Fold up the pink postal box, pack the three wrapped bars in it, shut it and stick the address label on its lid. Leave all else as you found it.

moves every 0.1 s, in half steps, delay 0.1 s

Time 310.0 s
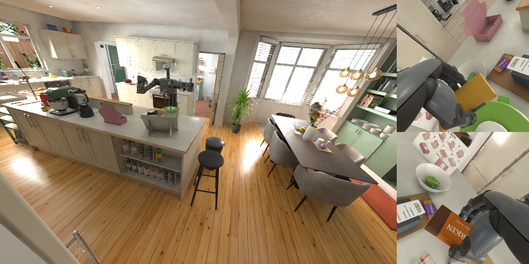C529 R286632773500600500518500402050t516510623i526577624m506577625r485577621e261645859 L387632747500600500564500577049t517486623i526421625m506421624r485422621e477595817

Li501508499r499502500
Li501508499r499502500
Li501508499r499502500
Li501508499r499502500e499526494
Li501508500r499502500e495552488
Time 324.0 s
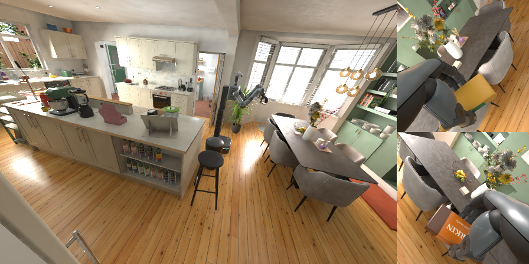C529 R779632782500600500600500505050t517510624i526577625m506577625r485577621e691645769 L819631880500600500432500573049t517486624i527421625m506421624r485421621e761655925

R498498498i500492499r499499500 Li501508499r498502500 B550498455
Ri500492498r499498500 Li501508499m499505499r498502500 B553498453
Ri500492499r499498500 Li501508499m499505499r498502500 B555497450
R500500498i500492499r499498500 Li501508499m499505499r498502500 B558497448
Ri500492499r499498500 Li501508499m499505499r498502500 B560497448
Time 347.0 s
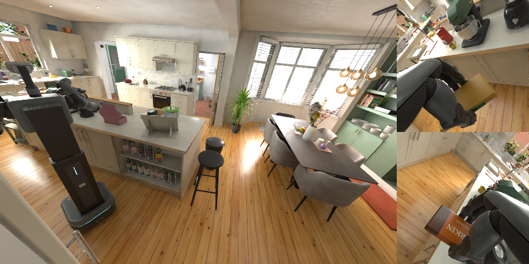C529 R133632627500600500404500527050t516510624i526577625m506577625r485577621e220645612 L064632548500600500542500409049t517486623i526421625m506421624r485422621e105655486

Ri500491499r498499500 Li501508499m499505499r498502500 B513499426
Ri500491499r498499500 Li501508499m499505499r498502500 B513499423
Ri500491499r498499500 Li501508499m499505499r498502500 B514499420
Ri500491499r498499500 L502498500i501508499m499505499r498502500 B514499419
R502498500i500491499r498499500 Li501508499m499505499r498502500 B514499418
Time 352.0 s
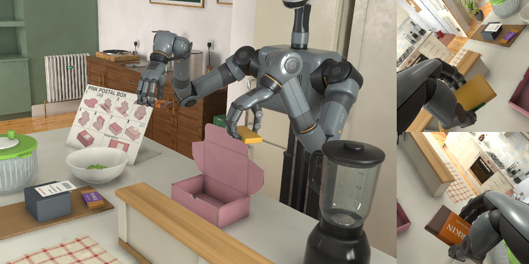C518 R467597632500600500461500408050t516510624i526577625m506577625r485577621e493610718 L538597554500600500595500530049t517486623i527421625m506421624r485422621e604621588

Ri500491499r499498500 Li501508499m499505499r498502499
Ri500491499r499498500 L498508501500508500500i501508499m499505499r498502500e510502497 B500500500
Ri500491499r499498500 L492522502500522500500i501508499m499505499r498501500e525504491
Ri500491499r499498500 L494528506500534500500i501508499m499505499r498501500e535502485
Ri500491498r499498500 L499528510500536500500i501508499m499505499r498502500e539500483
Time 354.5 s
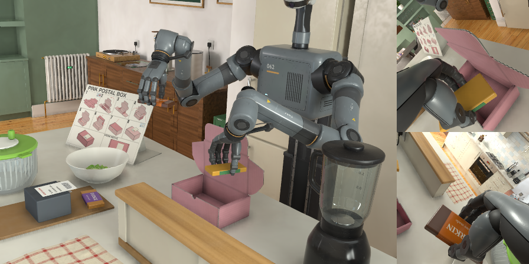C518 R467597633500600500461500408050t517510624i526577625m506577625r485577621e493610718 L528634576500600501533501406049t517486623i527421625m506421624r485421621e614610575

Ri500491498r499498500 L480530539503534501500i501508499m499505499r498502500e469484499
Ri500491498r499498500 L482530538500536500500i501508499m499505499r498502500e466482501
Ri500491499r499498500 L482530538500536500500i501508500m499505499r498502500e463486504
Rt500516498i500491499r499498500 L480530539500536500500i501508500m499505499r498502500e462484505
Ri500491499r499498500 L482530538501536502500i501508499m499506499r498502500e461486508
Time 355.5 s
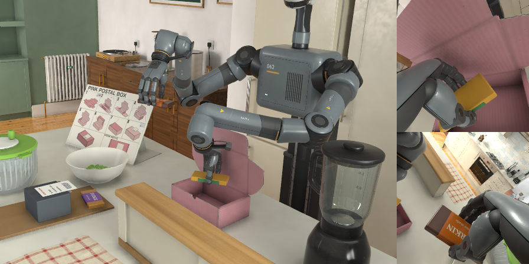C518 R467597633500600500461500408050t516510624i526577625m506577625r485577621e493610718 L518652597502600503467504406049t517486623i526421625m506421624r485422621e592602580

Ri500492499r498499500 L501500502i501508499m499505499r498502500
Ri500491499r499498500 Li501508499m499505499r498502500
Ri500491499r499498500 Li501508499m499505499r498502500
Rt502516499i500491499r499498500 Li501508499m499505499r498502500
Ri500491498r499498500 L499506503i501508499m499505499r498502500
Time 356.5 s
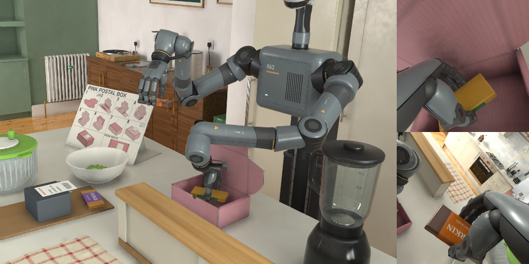C518 R468597633500600500461500408050t517510624i526577624m506577625r485577621e493610718 L519672597502600503467504406049t517486623i526421625m506421624r485422621e591608585

Ri500491499r499498500 L502554503i501508499m499505499r498501500
Ri500491499r499498500 L501528502i501508499m499505499r498501500
Ri500491499r499498499 Li501508499m499505499r498502500
Ri500491499r499498499
Ri500491499r499498500
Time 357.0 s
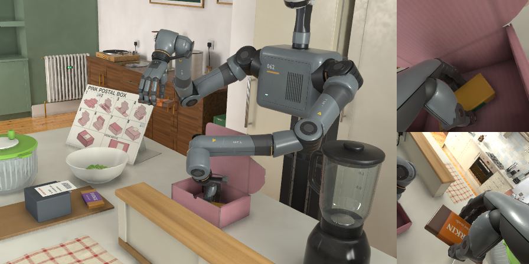C518 R468597633500600500461500408050t517510624i526577625m506577625r485577621e493610718 L519678598501600502467503406049t517486623i527421625m506421624r485422621e590610587

Rt501516498i500491499r499499500 Lt500489499i499507499m500504499
Ri500491499r499499500 L502502499t500497500i500502500m500501500r500501500
Ri500491498r499498500 L502500499t500501500i500499500m500499500r500499500
Ri500491499r499498500 Lt500501500m500499500r500498500
Ri500491499r499498500 Lt500502500i500498500m500498500r500497500
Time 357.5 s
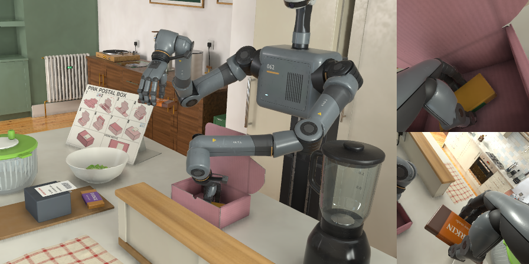C518 R468597633500600500461500408050t517510624i526577624m506577625r485577621e493610718 L519678598501600503467503406052t517488623i527419625m506420625r485421621e591610587

Ri500491499r499498500 Lt500502500i500498500m500498500r500497500
Ri500491499r499498500 L502494499t500506500i501494500m500494500r499494500
Ri500491499r499498500 L499464498t500510500i501492500m500491500r499491500
Ri500491499r499498499 L496428497t500508500e510476476
Rt500516499i500491499r499498499 L494404494t500504500m500496500
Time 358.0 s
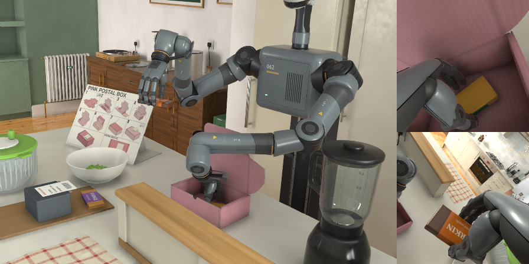C518 R467597633500600500461500408050t517510624i526577625m506577625r485577621e493610718 L519671597501600503467503406069t517496623i527411625m506411625r484411621e592608584

Ri500491499r499498500 L497400490500498500500i500499500
Ri500491499r499499500 L504416482500488500500
R502502499500498500500i500491498r499499500 L509436472499474498500
R509512492500484500500i500492498r499498500 L517458465497466499500
R515524487500470500500i500492498r499498500 L522472465497464499500
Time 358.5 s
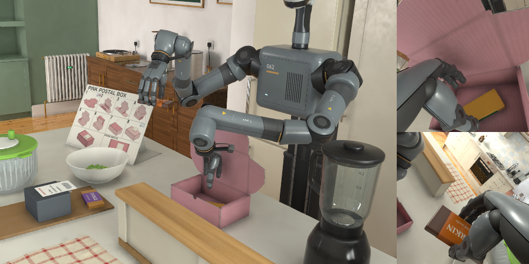C518 R468598632500600500466500406050t516510624i526577624m506577625r485577621e494610718 L520650591501600501483501401071t517497623i528410625m506410625r484410621e599603577

R518528483500466500500t502516499i500492499r499498500 L523476467497464499500
R519528485500464500500i500492499r499498500 L520476466497462499500
R519530485500464500500i500492499r499498500 L520478466497462499500
R517530486500464500500i500491499r499498500 L520478466497464499500e548490480
R517530486500464500500i500491499r499498499 L520478466497464499500
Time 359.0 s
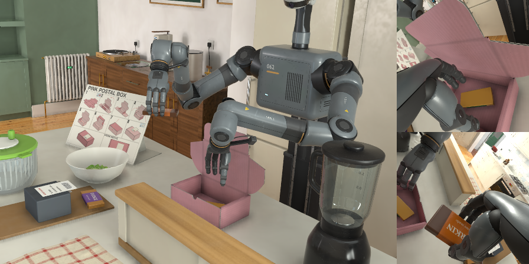C518 R473607628500600500500500400050t516510624i526577624m506577625r485577621e495613717 L526644582502600499519498402071t517497623i528410625m506410625r484410621e612602571

R519530485500464500500i500491499r499498499 L521478468497464499500
R519530485500464500500i500491499r499498500 L521476468497464499500
R519528485500466500500i500491499r499499500 L520476466497464499500
R519528485500466500500i500491499r499499500 L520476466497462499500
R518530483500464500500i500491499r499498500 L523478467497462499500
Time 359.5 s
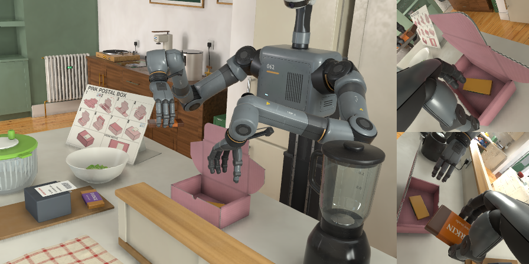C518 R479616623500600500537500407050t516510624i526577625m506577625r485577621e496614714 L532637571504600496555495417071t517497623i528410625m506410625r484410621e625600568

R518528483498464501500i500491499r499498500 L525478467497464499500
R519528485498464501500i500491498r499498500 L529478470496464497500
R522530486500464500500i500491498r499498500 L535478473496464497500
R525530484500464500500i500491498r499498500 L540480473496464497500
R528528480500466500500i500492499r499498500 L547480474498464497500
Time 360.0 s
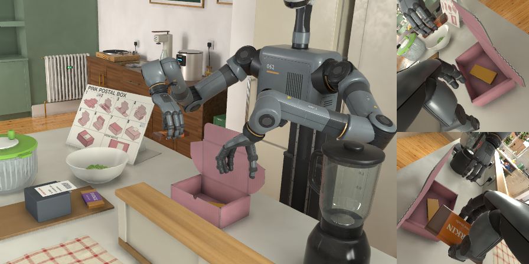C518 R484624619500600500564499423050t516510624i526577624m506577625r485577621e496613709 L540631564507600495578491439071t517497623i528410625m506410625r484410621e639597567

R531530478500466500500i500492499r499498499 L551480476498464497500
R534530479501464502500i500492499r499498499 L551480476498464497500
R537530479501464502500i500491499r499498500 L551482476498464497500
R537530477500464500500i500491499r499499500 L553482475498462497500
R537530477500464500500i500491499r499499500 L549482477500466496500
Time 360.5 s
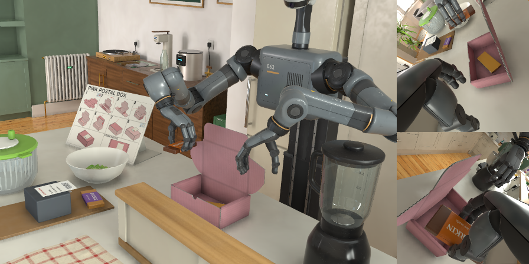C518 R493632613500600500586500450050t516510624i526577624m506577625r485577621e498613700 L555626557512599496595488470071t517497623i528410625m506410625r484410621e656591570

R537530477500464500500i500491499r499498500e502490467 L530488488500480496500
R536530475500466500500i500491499r499498500e497482470
R535530476500466500500i500491499r499498500e502484467
R536532478500464500500i500491499r499498500e508488461 L497500499500500500500
R537532477500464500500i500491499r499498500e506484462 L500500500
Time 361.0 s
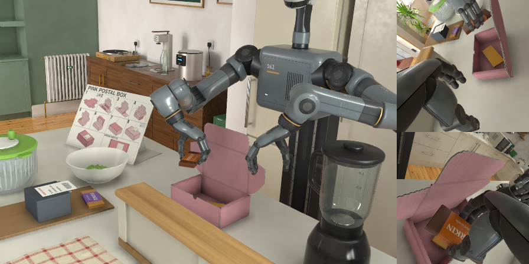C518 R504641607500600500598500482050t516510624i526577625m506577625r485577621e499609691 L558624555514599497597486479071t517497623i528410625m506410625r484410621e660588570

R539530476498464501500i500491498r499498500e504478461
R539528476498464501500i500491498r499498499
R538528479500464500500i500492498r499498499
R537530477500464500500i500492499r499498500
R534528479500468500500i500492499r499499500
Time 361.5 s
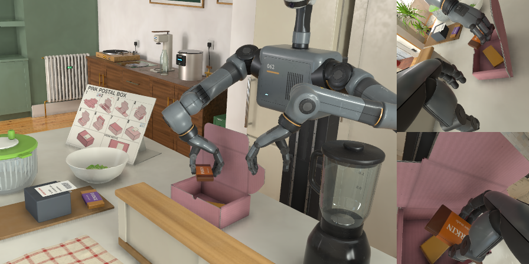C518 R514650600500600500599500517050t516510624i526577624m506577625r485577621e503605678 L559624555514599497597486479071t517497623i528410625m506410625r484410621e660588570

R521516488500480500500i500492499r499499500
R507504496i500491499r499498500
Ri500491499r499498500
Ri500491499r499498500
Ri500491499r499498500
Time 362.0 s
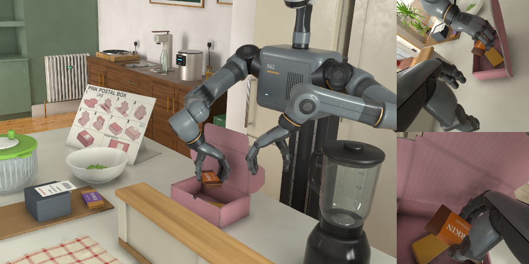C518 R517652598501600500597499525050t516510624i526577624m506577625r485577621e505605675 L559624555514599497597486479071t517497623i528410625m506410625r484410621e660588570

Ri500491499r499498500
Ri500491499r499498500
R501498497i500491499r499498499
Ri500491499r499498499
Ri500491499r499498500
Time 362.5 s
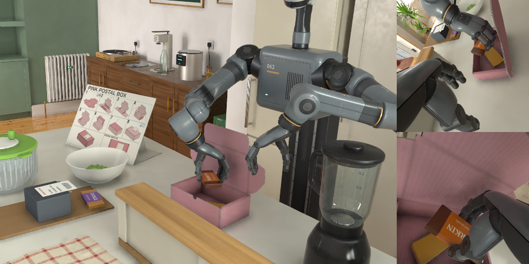C518 R517652598501600500597499525050t516510624i526577625m506577625r485577621e505604674 L559624555514599497597486479071t517497623i528410625m506410625r484410621e660588570

Ri500491499r498499500
Ri500491499r498499500
Ri500491498r499498500e490490503
Ri500491498r499498500e479472503
Ri500492498r499498500e474458503
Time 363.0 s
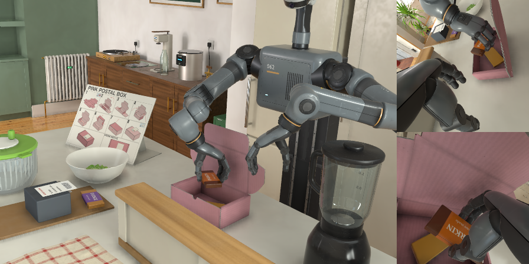C518 R517652598500600500597500525050t516510624i526577624m506577625r485577621e503602675 L559624555514599497597486479071t517497623i528410625m506410625r484410621e660588570

R501498502i500492499r499498500e475454500
Ri500492499r499498500e477452499
Ri500492499r499498500e482458496
Ri500491499r499498499
Ri500491499r499498499
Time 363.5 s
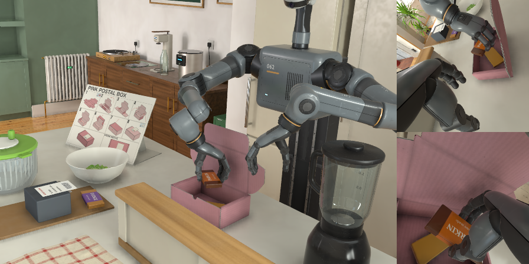C518 R517652598500600500597500525050t516510624i526577624m506577625r485577621e498591674 L559624555514599497597486479071t517497623i528410625m506410625r484410621e660588570

Ri500491499r499498500
Ri500491499r499499500
Ri500491499r498499500
R501514502500498500500i500492499r499498500
R500548504500494500500i500492499r499498500
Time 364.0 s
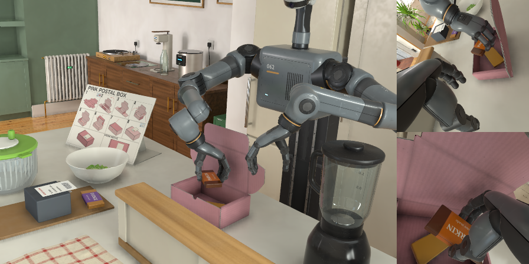C518 R517653598501600500597499526050t516510624i526577625m506577625r485577621e498592674 L559624555514599497597486479071t517497623i528410625m506410625r484410621e660588570

R501576506500492500500i500491499r499498500
R503584505i500491499r499498500e521526488
R504578503499498503500i500491499r499498500
R501558502i500491499r499498500
R501538502i500492499r499498499
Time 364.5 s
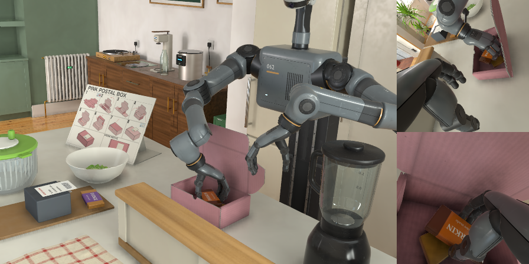C518 R517673599500600500596500529050t516510624i526577625m506577625r485577621e504599671 L559624555514599497597486479071t517497623i528410625m506410625r484410621e660588570

Ri500492498r499498499
R500502500i500491499r499498500
Ri500492499r499499500
Ri500492499r499499500
Rt500510500i500495500m500497500r499499500
R500500500t500502500i500499500m500499500
Rt500499500i500501500m500501500r500501500
Rt500499500i500501500m500502500r500502500
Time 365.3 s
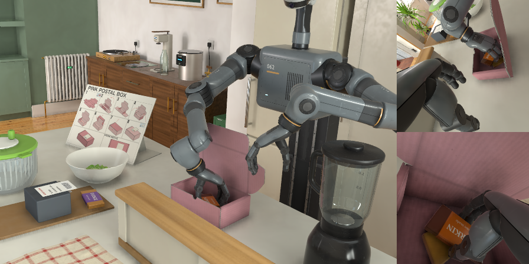C518 R517675599500600500596500529054t516508624i526578625m506578625r485578621e505600671 L559624555514599497597486479071t517497623i528410625m506410625r484410621e660588570

Rt500498500i500502500m500503500r500503500
Rt500498500i500503500m500503500r500503500
R500486500t500493500i501510500m500511500r499510500
R499454498t500489500i501514500m500518500r499515500
R494422497t500491500i501513500r499514500
R488406495500502500500t501496500m500508500
R482412496500510500500m500501500e473460513
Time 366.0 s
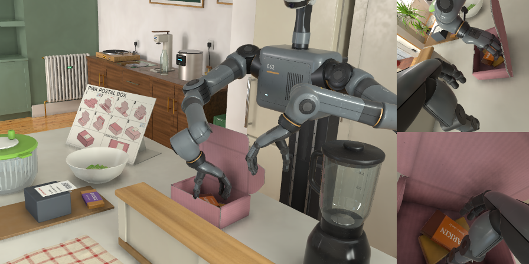C518 R516663599499600500596501529080t516497624i528593625m506595625r483594621e501595673 L559624555514599497597486479071t517497623i528410625m506410625r484410621e660588570

R472442504501524497500t501501500
R462470510501534497500
R459486514500536500500
R459488514500536500500
R462490514499536498500
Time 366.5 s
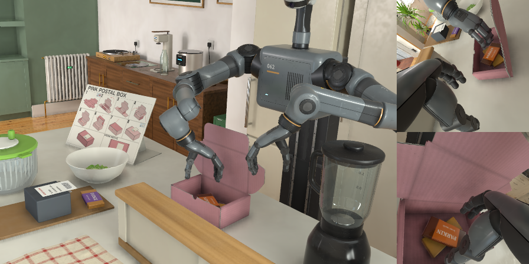C518 R508651600500600500600500503080t517498624i528594625m506595625r483595621e493591683 L558624555514599497597486479071t517497623i528410625m506410625r484410621e660588570

R464490513499536498500
R464490513500536500500
R461488513500536500500e481492545
R461490513500538500500e482490542
R461492513500538500500
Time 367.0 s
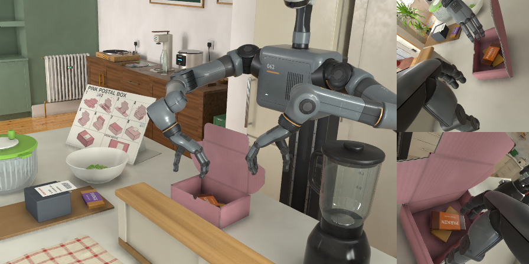C518 R497648604500600500595500468080t517498624i528594625m506595625r483595621e488590695 L559624555514599497597486479071t517497623i528410625m506410625r484410621e660588570

R461492513499536498500
R463492512499536498500
R462494510499536498500
R461496508499536498500
R460500506498536497500
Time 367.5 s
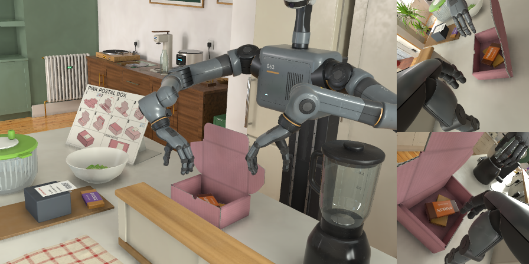C518 R486646607501600499578499437080t517498624i528594625m506595625r483595621e485590706 L559624555514599497597486479071t517497623i528410625m506410625r484410621e660588570

R459500505498536497500
R457502506498536497500e496496525
R457502506498536497500e496492525
R460500506498536497500
R462500505498536497500
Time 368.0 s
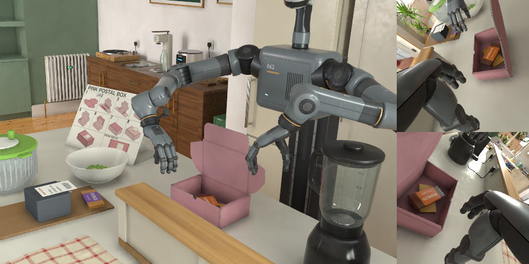C518 R475647608504600497551496414080t517498624i528594625m506595625r483595621e484589713 L559624555514599497597486479071t517497623i528410625m506410625r484410621e660588570

R459502505498536497500
R459502505498536497500
R459502505498536497500
R460502506498536497500
R460502506498536497500
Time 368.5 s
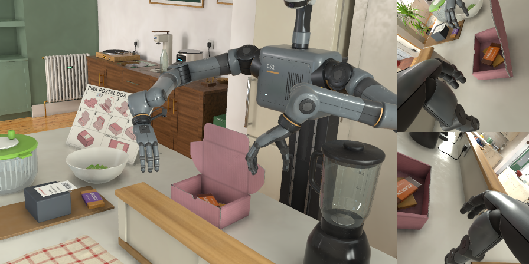C518 R464647609506600494519493402080t517498624i528594625m506595625r483595621e484588718 L559624555514599497597486479071t517497623i528410625m506410625r484410621e660588570

R460502506496536497500
R459502505496536497500
R459502505498536497500e500490512
R460502506498536497500e498496505
R459500505498536497500e501502506
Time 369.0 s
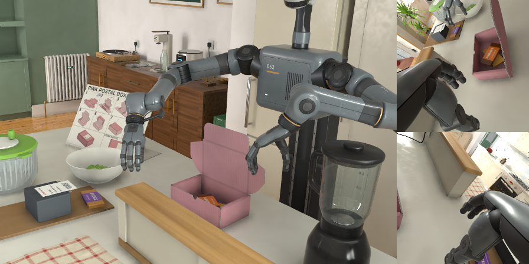C518 R452648611506599490484491402080t517498624i528594625m506595625r483595621e484587721 L559624555514599497597486479071t517497623i528410625m506410625r484410621e660588570

R462502505498536497500
R460502506498538497500
R459504505498538497500
R459502505498536497500
R461502504498536497500
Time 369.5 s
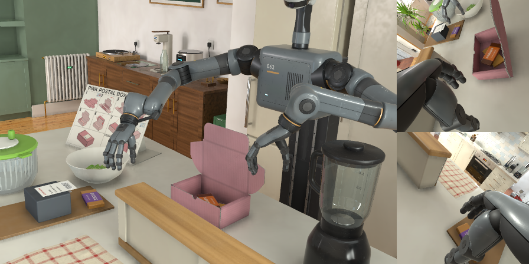C518 R441649612506599487450491414080t517498624i528594625m506595625r483595621e485590721 L559624555514599497597486479071t517497623i528410625m506410625r484410621e660588570

R461502504498536497500
R460502506498536497500
R460502506498538497500
R459504505498538497500
R460516502498534497500
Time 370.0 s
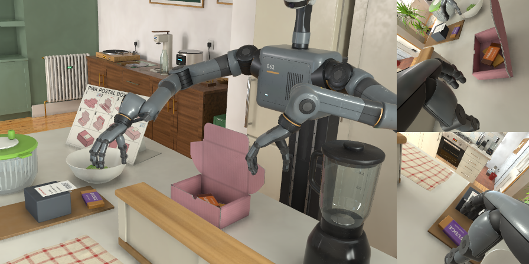C518 R430649613504598483423492437080t517498624i528594625m506595625r483595621e486594717 L559624555514599497597486479071t517497623i528410625m506410625r484410621e660588570

R454540496498530497500
R455568489499524498500
R463588484e518530435
R473582485e520524441
R486544492e513514465
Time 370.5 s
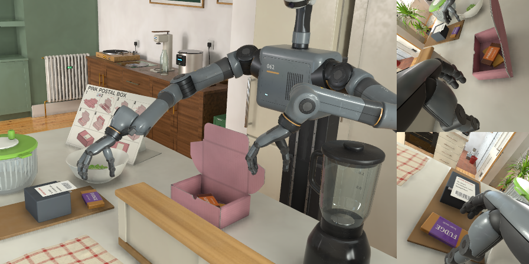C518 R419665611503598482412494454080t517498624i528594625m506595625r483595621e490601702 L558624555514599497597486479071t517497623i528410625m506410625r484410621e660588570

Re504504491
hold
hold
R500500500500502500500
R499502498
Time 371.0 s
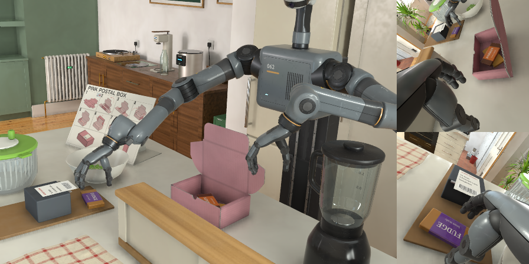C518 R418668610502598482412493454080t517498624i528594625m506595625r483595621e491602701 L559624555514599497597486479071t517497623i528410625m506410625r484410621e660588570

R500518488511502503500
R501536477524502507500
R502540478522502506500
R502536487510502506500
R501526497504500503500
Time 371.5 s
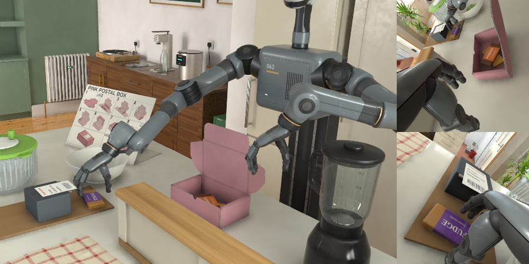C518 R417676607498600494411496455080t517498624i528594625m506595625r483595621e496603687 L559625555514599497597486479071t517497623i528410625m506410625r484410621e660588570

hold
hold
hold
Ri500498500m500499500r500499500
Rt500505500i499493500m500493500r501494500
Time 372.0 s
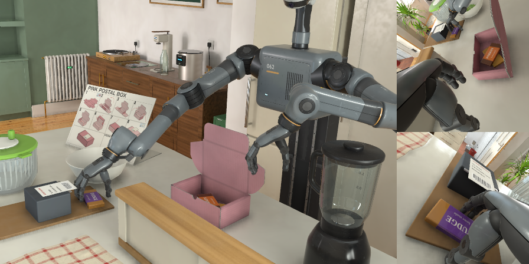C518 R417678607498600495411496455080t517498624i528594625m506595625r483595621e497603686 L559624556514599497597486479071t517497623i528410625m506410625r484410621e660588570

Rt500510500i499488500m500488500r501489500
Rt500510500i499488500m500488500r501489500
Rt500509500i500503500m500488500r501489500
Rt500509500m500488500r501488500
Rt500509500m500499500r501490500
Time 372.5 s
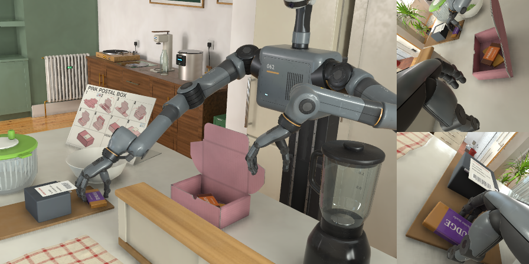C518 R417678607498600495411496455058t517509624i527586625m506581625r484581621e497603686 L559624555514599497597486479071t517497623i528410625m506410625r484410621e660588570

Rt500499500i500501500m500499500r500499500
Rt500502500i500496500m500499499
Rt500507499i499492500m500496499
Rt500513499i499491500m500495499r500499499
Rt500512499
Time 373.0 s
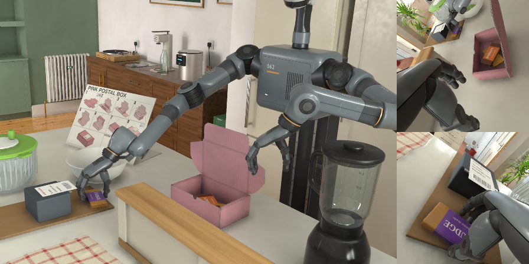C518 R417678607498600495411496455054t517511624i527586625m506579625r485578621e497603686 L559624555514599497597486479071t517497623i528410625m506410625r484410621e660588570

Rt500514498i499493499m500491498r500497499
Rt500514498i500494499m500489498r500498500
Rt500514498
Rr500498500
Ri500496500r500498500
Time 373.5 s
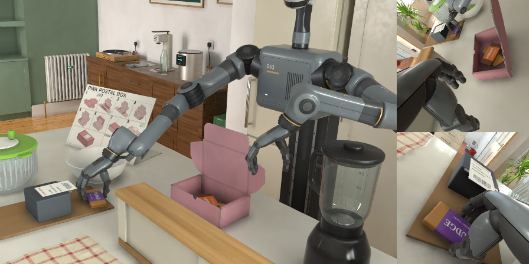C518 R417678607498600495411496455049t517513624i527580624m506577625r485577621e497603686 L559624555514599497597486479071t517497623i528410625m506410625r484410621e660588570

hold
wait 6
R500498500
R503476505
R504446511
R505416518
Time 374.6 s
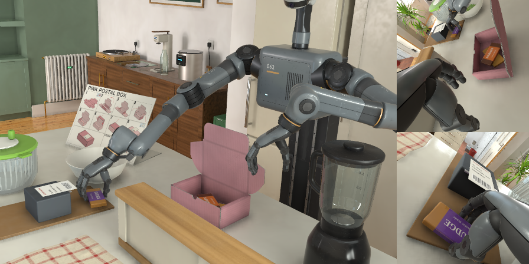C518 R418674608498600495411496455049t517513624i527579625m506577625r485577621e494602692 L559625555514599497597486479071t517497623i528410625m506410625r484410621e660588570

R509400520e463462569
R516400516500492500500e468458561
R525412509500482500500e475462553
R533446502502472499500
R537478496502466499500
